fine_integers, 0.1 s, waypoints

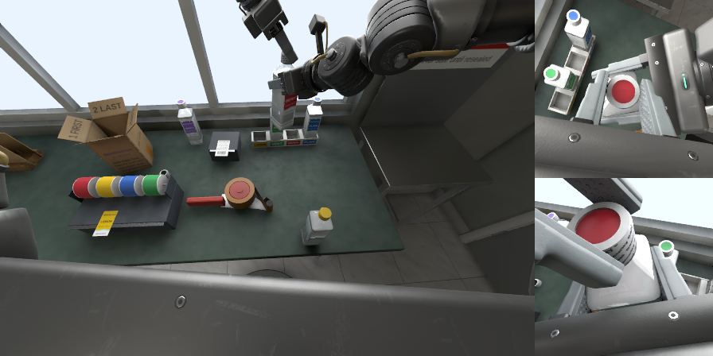R 614 -3 1163, 69 52 -49, 60 -80 0, 53. L 602 -15 1236, 16 -56 -81, -96 -28 0, 33. Base. Camera 122 5 1425, 56 4 -83, 6 -100 0
61391,-283,116322,-23415,-7799,-13610,5329,60174,-1529,123602,21429,-16148,6895,3251,0,0,0

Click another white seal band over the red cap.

61302,-313,116225,-23441,-7813,-13564,4363,60130,-1524,123802,21494,-16090,7045,0,-8,0,0
